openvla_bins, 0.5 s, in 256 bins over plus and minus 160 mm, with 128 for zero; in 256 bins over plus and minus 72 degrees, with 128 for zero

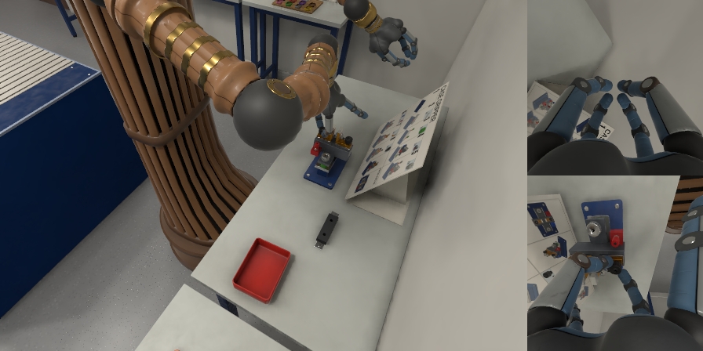R 195 -154 1009, 15 60 79, -20 -76 61, 20, tips 0 -19 178, 140 0 163, 1 21 179, -141 0 162. L 531 -438 1135, 79 44 42, 32 -89 34, 19, tips 0 19 179, 20 0 179, 0 -19 179, -19 0 179. Base. Camera 845, 0 -63 -78

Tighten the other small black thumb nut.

128 127 128 128 182 195 4 128 133 126 116 128 137 127 123 125 140 128 137 128 128 128 128 128 128 25 128 128 128 128 128 128 128 128 128 128 128 128 128 128 128
